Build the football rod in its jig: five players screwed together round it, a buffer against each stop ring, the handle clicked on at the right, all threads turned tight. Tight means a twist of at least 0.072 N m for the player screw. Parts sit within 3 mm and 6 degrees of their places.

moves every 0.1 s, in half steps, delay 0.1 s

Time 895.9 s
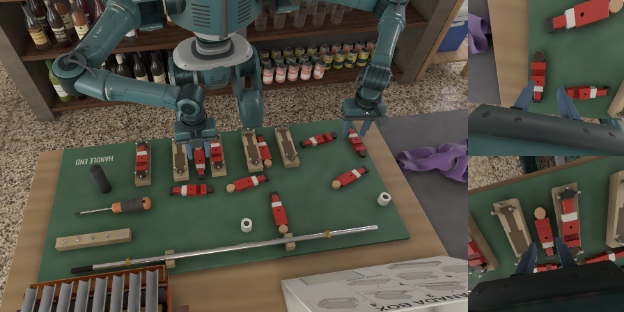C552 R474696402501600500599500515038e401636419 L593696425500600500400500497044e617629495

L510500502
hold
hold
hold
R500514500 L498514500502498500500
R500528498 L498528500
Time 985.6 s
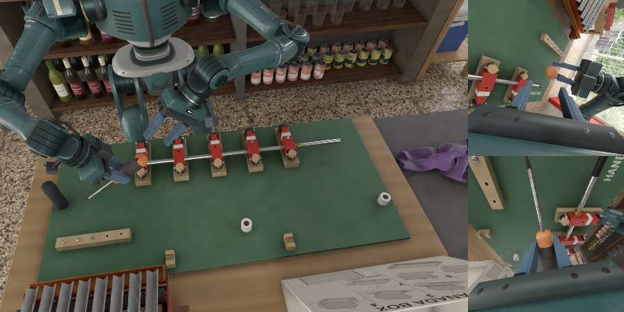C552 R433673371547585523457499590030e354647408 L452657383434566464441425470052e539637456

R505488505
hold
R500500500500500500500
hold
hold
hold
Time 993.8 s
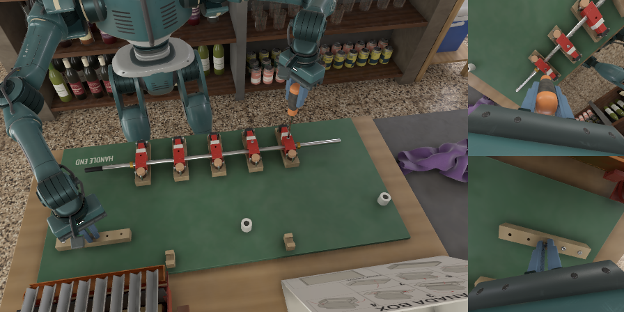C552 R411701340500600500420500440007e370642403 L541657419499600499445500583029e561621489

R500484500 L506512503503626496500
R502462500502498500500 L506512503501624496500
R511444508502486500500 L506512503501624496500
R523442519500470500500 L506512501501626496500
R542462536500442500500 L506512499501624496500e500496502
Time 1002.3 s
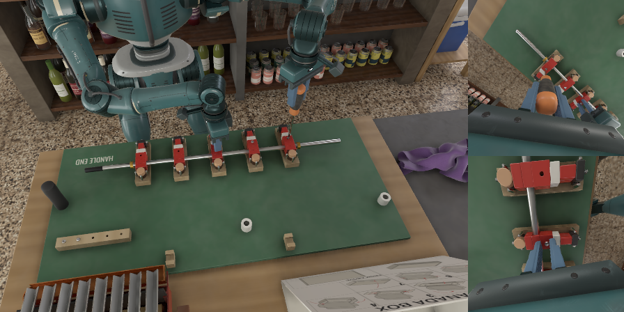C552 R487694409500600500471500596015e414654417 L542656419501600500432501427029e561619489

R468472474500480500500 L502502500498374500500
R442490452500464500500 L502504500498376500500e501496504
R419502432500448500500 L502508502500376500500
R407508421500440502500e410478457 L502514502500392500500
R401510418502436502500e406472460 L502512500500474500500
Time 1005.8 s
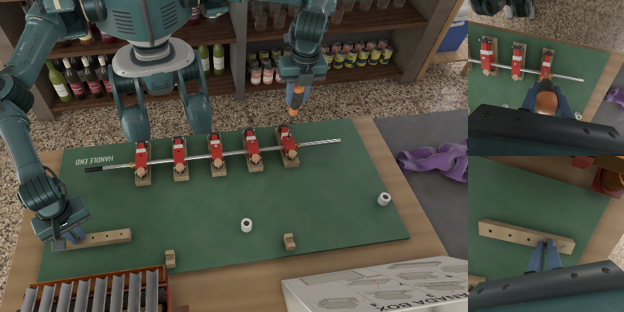C552 R402701339500600500418500442008e364640403 L542657420499600500598501518029e561621490

L500494500501376496500
L498498500501376496500
L496500497498376498500
L496500497498376500500
R500502500 L498500498498374500500
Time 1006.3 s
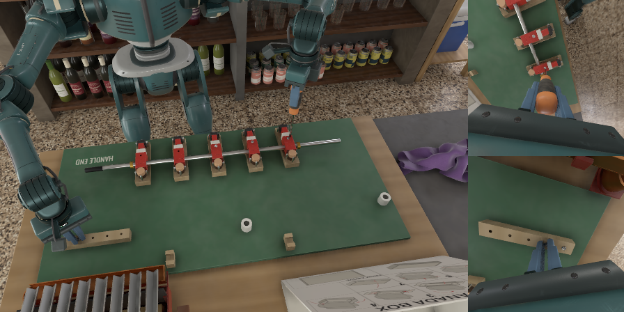C552 R402701339500600500418500442008e364640403 L542656420501600500529500596029e561620489

R500484500 L498500498498376502500
R500462502500498500500 L498500498498374500500
R506448509500486500500 L500500498500376500500e500496500
R516452521500466500500 L500500498500376500500
R532470537500438500500 L500500498500376500500
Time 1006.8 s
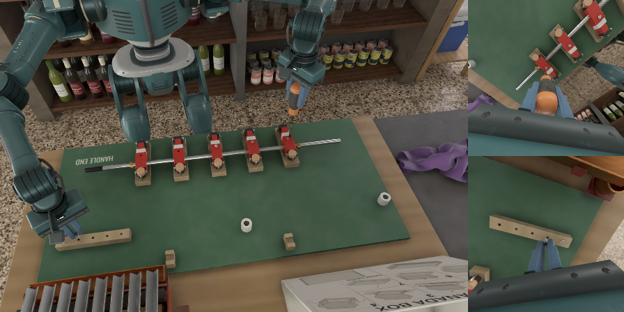C552 R403693340500600500423499437008e363638403 L542656419501600500427500568029e561620489

R545488553502412500500 L500500498498374500500
R553496563502396500500 L502500498498374500500
R555498565502392500500 L502500498498374500500e500492502
R555498565500390500500 L502500500500374500500
R557498566500390500500 L502500500500376500500
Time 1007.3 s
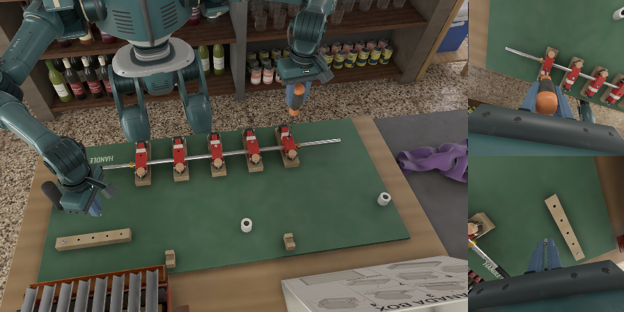C552 R415690354499600499495499400008e359637404 L542656419501600500407501464029e561619489

R557496566502390500500 L502500500500376500500
R559498566502390500500 L502500500498374500500
R557498564502390500500 L502502500498376500500
R557498566502388500500 L502504500500374500500
R557496566502390500500 L502508502500376500500e501498504
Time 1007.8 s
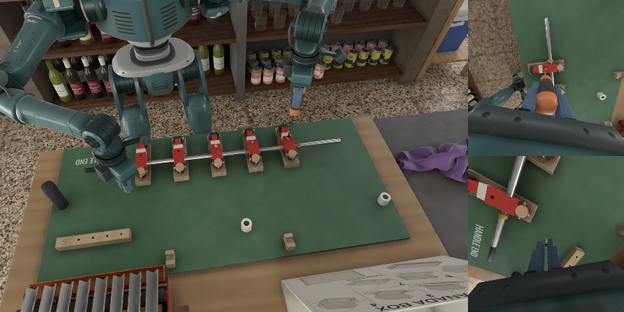C552 R431689371499600499581500442008e362637403 L543657419500600500492500400029e561619489

R557498566502390498500 L502512502500392500500e501496504
R559498566502390498500 L502512502500474500500
R559498566500390500500 L500512498500564500500
R559498564500390500500 L500512498502614500500
R559498566500390500500 L500512498502626500500
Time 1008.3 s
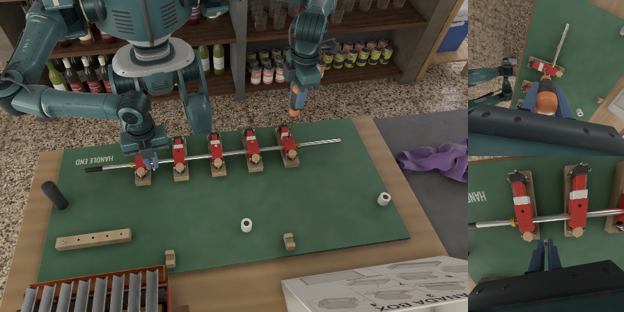C552 R446689388500600499593500536008e371636401 L543657419500600500515500401029e561619489

R557498564502392500500 L500512500502628500500
R554498561502398500500 L498512500502628500500
R542498547500420500500 L498512500502626498500e500502500
R528498534500444500500 L498512502502628498500e500500500
R515500517500472500500 L500512502502628498500e501500504
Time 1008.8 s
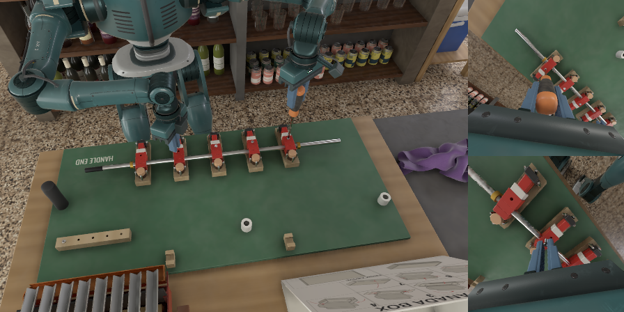C552 R459688403500600500534500594008e384634401 L542657418500600500418500443029e561620489

L501512504502626500500
L501512504502628498500
R500500498500500500500 L501512504502620498500
L502512502502578498500
hold
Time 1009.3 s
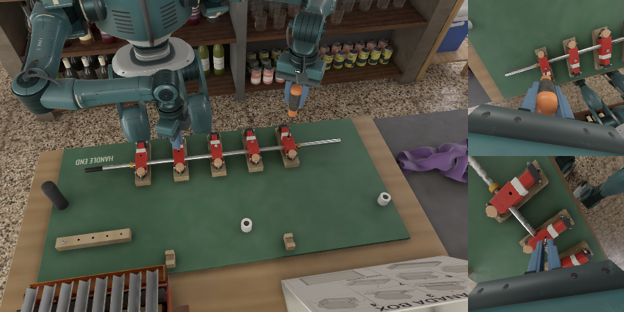C552 R460688405500600500526500596008e385634401 L541657419500600499410500544029e561620489

hold
hold
R500510500 L504512503503552496500
R500518500 L504512503503602496500
R500522500 L504512503503624496500
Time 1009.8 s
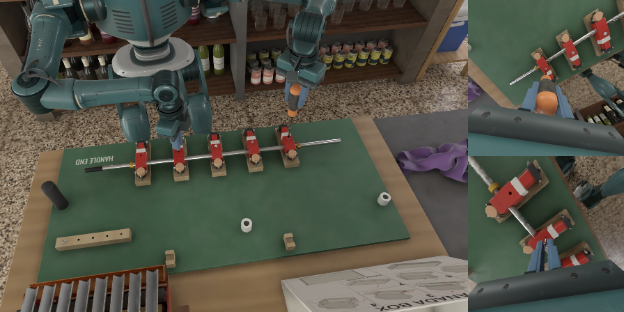C552 R460689405500600500526500596008e385634401 L541657419500600499426500567029e561620489

R500520498 L506512503502626498500e500498502
R500520498 L506512503502628498500
R502520500 L506512503501628496500
R502512500 L506512503501628496500
L506512501501620496500
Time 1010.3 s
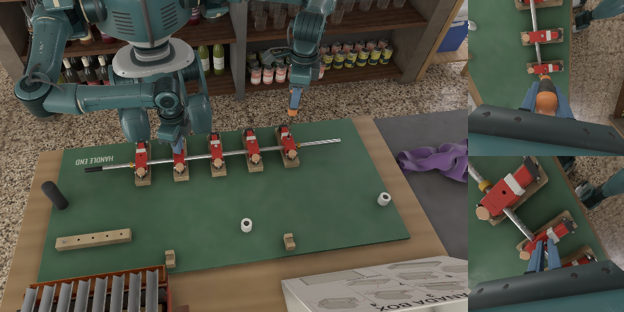C552 R460694405500600500526500596008e385637402 L541657420499600499528501596029e561620490

L506512501502576498500
L506512499500530498500
L504512501
hold
R500502498500500500510 L504512499501510496500
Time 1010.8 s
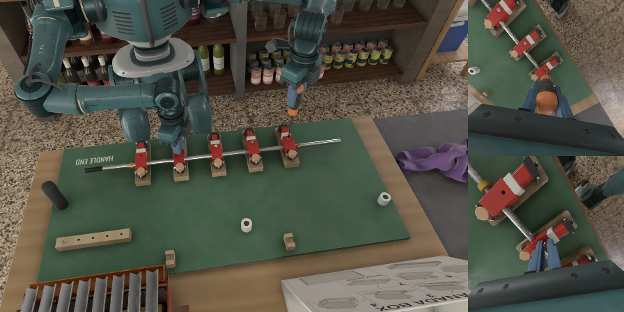C552 R460694405500600500526500596008e385638402 L542657420499600499567501575029e561621490

R501502496500500500505 L504512499503552496500
L506512499500596498500e501498504
R502502498 L506512499500620498500
R502502498500508500487 L506510499500616498500
R500502498500548500500 L504502499
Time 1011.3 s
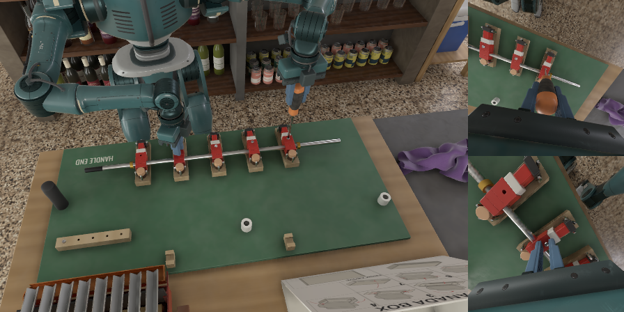C552 R460694405500600500527500596009e385637402 L542657420499600500598501518029e561620490

R501502496500592500500 L502496498500502498500
R499502496500616500500 L502494500500454498500
R498502498500622500500 L500494500500428498500
R498502498500624500500e497524506 L500498500500408498500
R498502498500624500500 L498500500498392500500
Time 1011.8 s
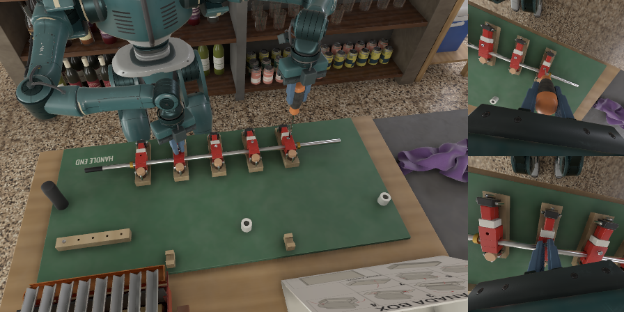C552 R460694405500600500590500543008e385639402 L543656420500600500593500537029e561620489

R498504498500624500500 L496500499498384500500
R500504500500624500500 L496500499500382500500e500492502
R500504500500622500500 L498500498500384500500
R500504500500622500500 L498500498500382500500
R500504500500622500500 L498500498498382500500
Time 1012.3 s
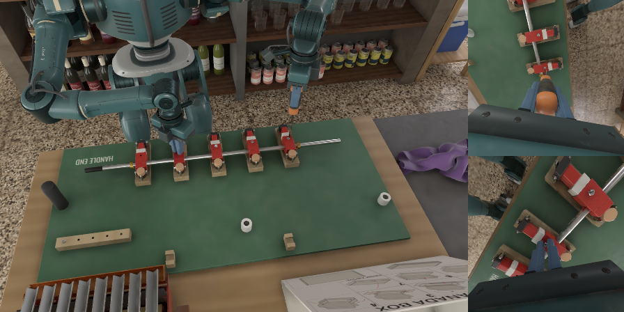C552 R459695405500600500579500439008e385645404 L542656420500600500516500599029e561619489

R502504500500622500500 L500500498498382500500
R502502500500622500500 L500500498498382500500
R502502500500624500500e506528511 L501500496500382500500
R502502500500624500500 L501500496500382500500
R502502500500622500500e504506503 L500500498500384500500
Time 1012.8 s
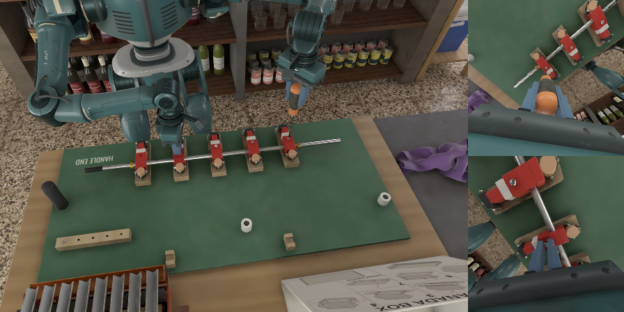C552 R459695405500600500483500402008e385650405 L542656419501600500422500562029e561620489

R504502499500622500500 L502502498498384500500
R504502499500622500500e502498500 L502504498498382500500e500494502
R504502499500622500500e502498500 L502510498498382500500
R504502499500622500500 L502516498500398500500
R505502497500622500500e500498498 L500518498500480500500
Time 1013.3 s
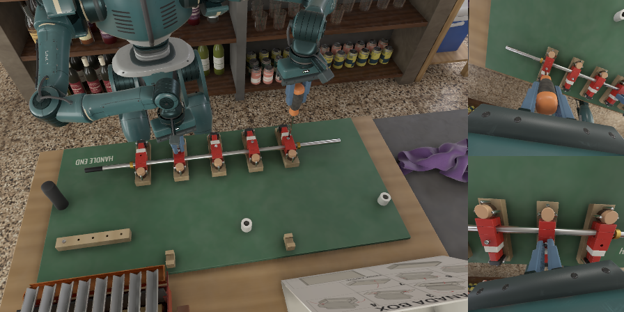C552 R459695405499600500405500470008e386651406 L542657419501600500407501463029e561619489

R505502497500622500500 L500518500502568500500
R503502496500622500500 L500518500502614502500
R503502496500622500500e500500500 L500518502502624502500
R503502496500620500500 L500518502502626500500
R503502496500606500510 L500518502504626501500
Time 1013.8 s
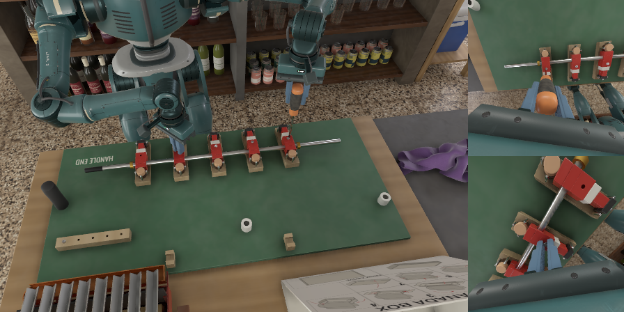C552 R460695405500600501429500571008e386652406 L542657419501600499404501528029e561620489

R503500496500524500508 L502518502504626501500e501502504
R502500498500434500500 L501518504504626501500e501498504
R500498500500384500500 L503518505502626500500
R500500500500376500500 L504518503502626500500
R500500500500374500500 L504518503502628500500
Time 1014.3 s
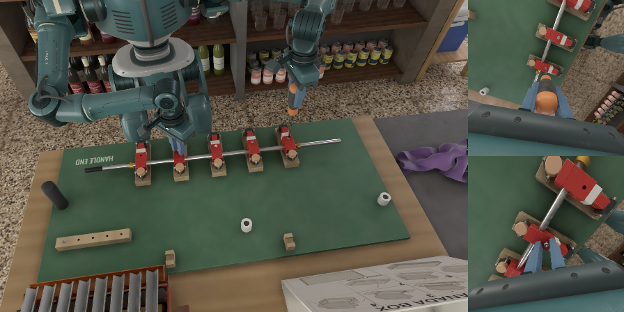C552 R460695405500600500415500553016e386651406 L542657419500600499481501598029e561619490

R500500500500374500500 L504518501502628498500
R500500500500376500500 L506518501502626498500
R500502500500376500500 L506518501502626500500
R500500498500376500500 L508512501500626498500
R498500500500384500500 L506512501500618498500e500500500
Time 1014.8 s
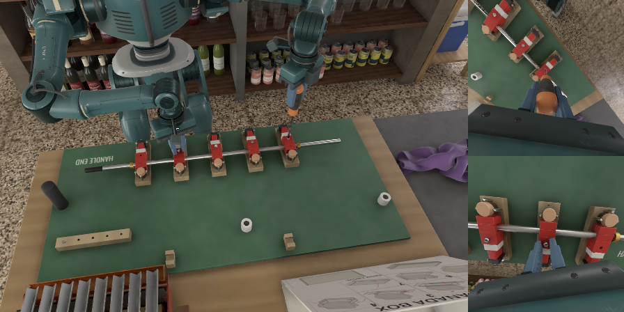C552 R460695405500600500416500446016e385645404 L542657420499600500580501560029e561621490

R500500498500426500500 L504512499501576496500e500498500
R500502498500470500500 L504512499500532498500e500500500
L504512499500510498500e500502500
hold
hold
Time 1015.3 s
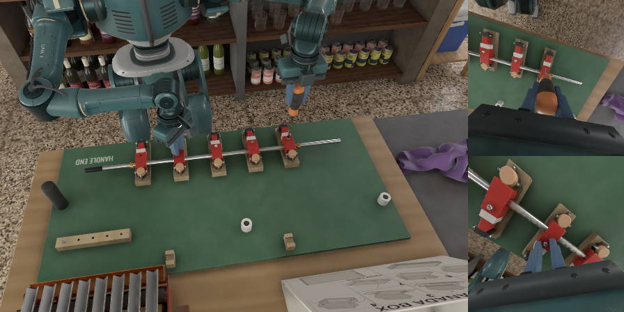C552 R459694405500600500447500415016e385642403 L542657420499600500598501520029e561620490

R500502500500450500500 L502512498500530498500
R500502500500400500500 L500510498500550498500
R500500498500376500500 L500502498500530498500
R501500496500376500500 L500496500500490498500
R500500498500376500500 L500494500500450498500
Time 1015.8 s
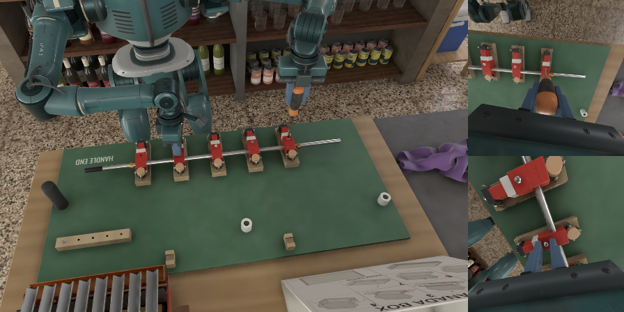C552 R459695405500600500500500400016e385640402 L542657419500600500600500501029e561620489

R500500500500376500500 L500494500498424498500
R500500500500376500500 L498498500498402498500
R500502498500376500500 L498500500500386500500
R500502498500374500500 L498500500500376502500e500496500
R500504498500374500500 L498500500498374502500
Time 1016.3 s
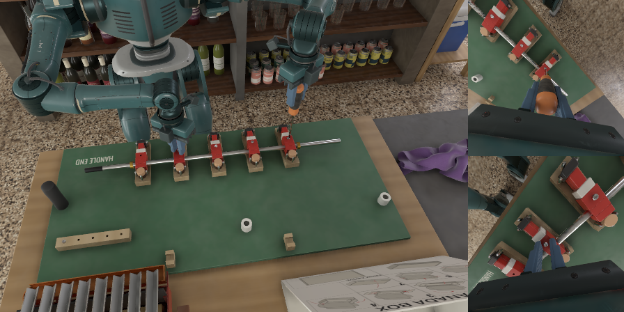C552 R459695405500600500594499466016e385636402 L542657419500600501567499574029e561620489

R502502498500376500500 L498500500498376500500
R500502500500376500500 L498504500500378500500
R500502500500374500500 L498510498500376500500e500494502
R500502500500390500484 L498514498500390500500e500498500
R502502498500474500500 L502512500500466498500e500502500
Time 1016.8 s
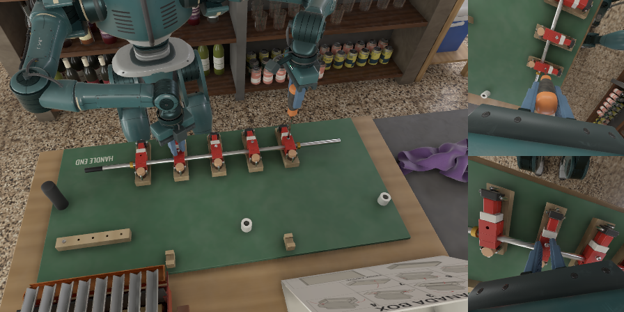C552 R459695404500600500572500569016e385633401 L541657419500600500465500594029e561620489

R502502498500564500500 L502512500502552498500e500504500
R499502496500616500500 L504512501502600500500
R499502496500626500500 L504510501502610498500
R498502498500628500500 L504510503500612498500
R498502498500628502500 L504510501500612498500
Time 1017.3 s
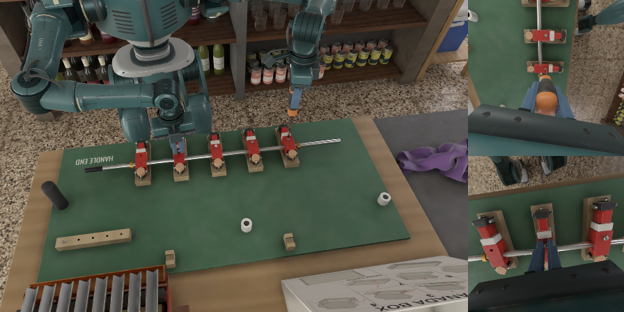C552 R460695405501600500599499512008e385634401 L541657419500600500517500599029e561620489

R498502498500628502500 L504510501502612498500
R498502498500628500500 L504510499502614498500
R498502498500628500500 L504510499500614498500
R498502500500618502500 L504510499500606498500e501500504
R500502500500576502500 L504510499500570498500e501498504
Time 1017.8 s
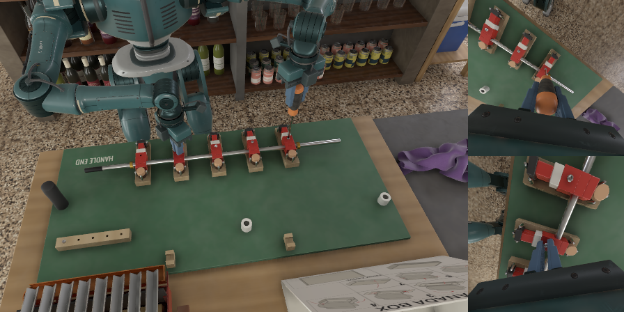C552 R459695405500600500554500416008e385637402 L542657420500600500591500542029e561621489

R500502500500530500500 L502510498500532498500e501500504
Le500504500
hold
R500502500500508500500 L502510500500502500500
R500502500500550500500 L502500500500490500500
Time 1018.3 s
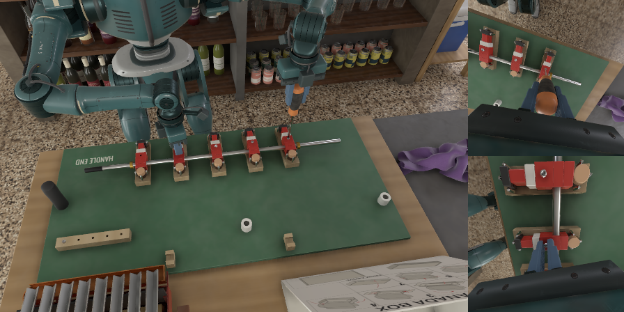C552 R459695405500600500533500406007e385638402 L542657419500600500597500523029e561620489

R500502500500596500500 L500490500500474498500
R500502500500618500500 L496476499500458498500
R502502500500626500500 L490470498498446498500
R502502500500626500500e503526507 L484478497498422500500
R502502500500626500500 L479490494500400500500e496492489
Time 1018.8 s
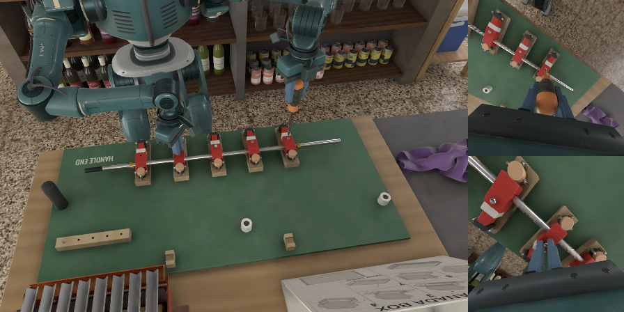C552 R459695405500600500447500415007e385641403 L541653419501600500584500554029e561619488

R502502500500626500500 L477496494500388500500e496492489
R504500501500624500500 L476500496500388500500e497492493
R504500501500624500500 L476500496498386502500
R504500499500624500500 L478500496498386500500
R504500499500626500500 L478500496500386500500
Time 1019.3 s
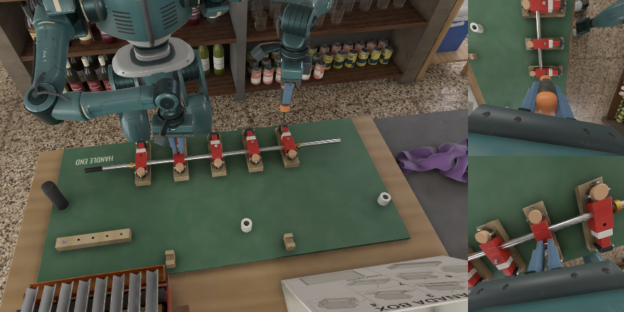C552 R460695405500600500400500510007e385647404 L535652418500600500500500600029e560617486

R504500499500626500500 L476502496500386500500
R505500497500624498500 L476502496498386500500
R505500497500610498510 L476502496498386500500
R504500499500526498508 L478500496498386500500e496490491
R502498500502434500500 L476500496500386500500e496488491
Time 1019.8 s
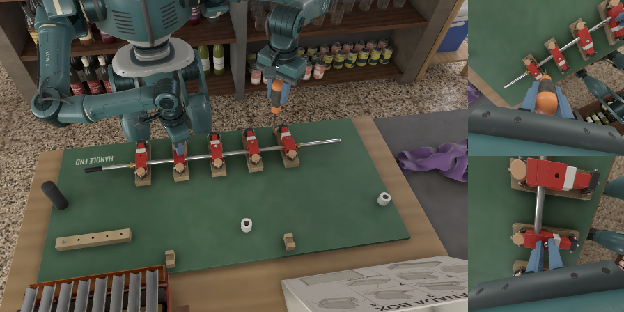C552 R460695405500600500456500590015e386652407 L529653417501600500415501552029e559617483

R500498502500386500500 L476500496500386500500
R498498502500376500500 L474500495498386500500
R498500502500376500500 L476500496498386500500
R498500500500376500500 L476500496498386500500
R500500500500376500500 L476500496500386502500
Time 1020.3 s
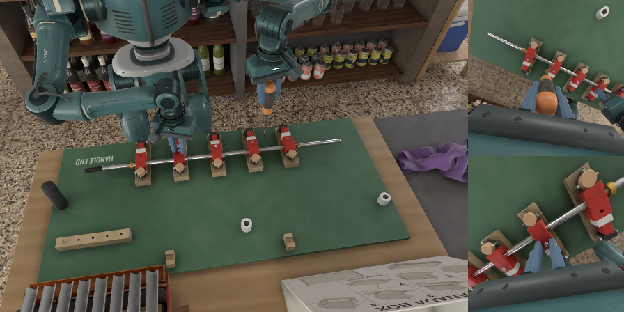C552 R460695405500600500401500511015e386647405 L523653416501600500411501455029e557615480

R498500500500374500500 L476500496500384502500e494492489
R498500500500376500500 L476500496500388500500e492490486
R498500500500376500500 L478500496500396500500e492486488
R498500500502376500500 L482500497500418500500e494492491
R498500500502374500500 L488498498500440500500
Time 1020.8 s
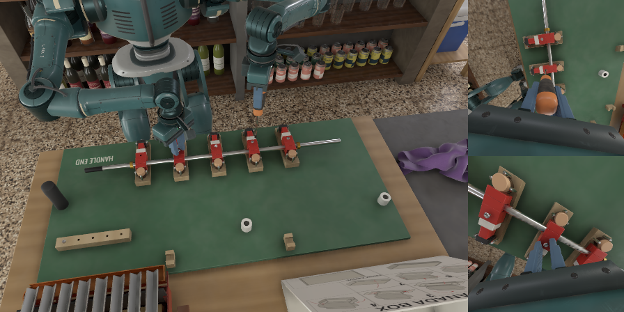C552 R459695405499600499447499415015e385642403 L517653415500600501487501401029e556614477

R500500500500374498500 L494500499500468500500
R500500500500374498500
R500500498500374500500 L500500500
R500500498500384500500
R500500498500426500500
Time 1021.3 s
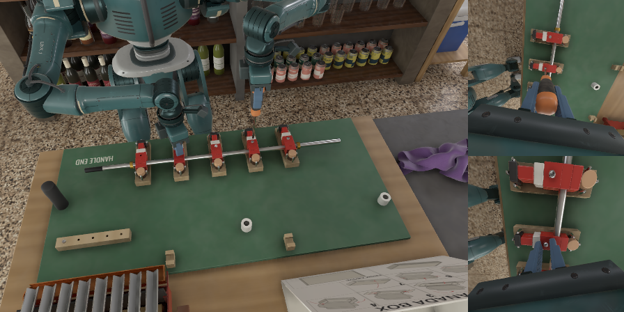C552 R459695405500600500553500415015e385638402 L516653414500600501507500400029e555613476

R498500500500470500500
hold
R500500500
R500500500500494500500 L500500500500498500500
R500500500500452500500 L500504500500488500500
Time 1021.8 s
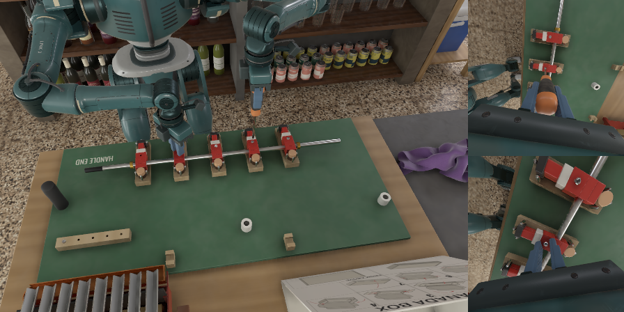C552 R459695405500600500571500430015e385637402 L516653414500600501507500400029e555613476

R500500500500406500500 L500506500500478500500
R502502498500382500500 L500508502500470500500
R502504498500376500500 L498508502500468500500
R502502498500374500500 L498510502500468500500
R500502498500376500500 L498512500498472500500
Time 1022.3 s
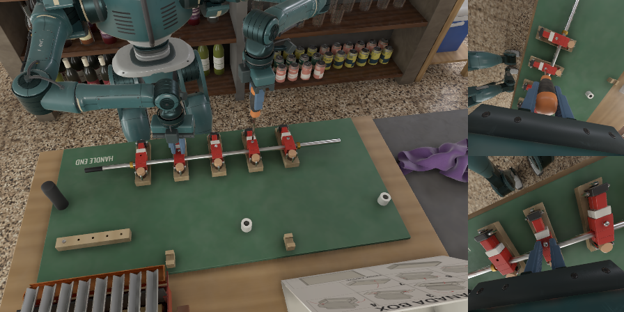C552 R460695405500600500599500510015e385635401 L515655415500600501529501404029e555614476

R500502498500374500500 L500514500498482500500
R500502498500390500484 L500516500500500502500
R500502500500472500500 L500512498500546502500
R500502500500564500500 L498510498500590500500
R498502498500616500500 L498508498500612500500
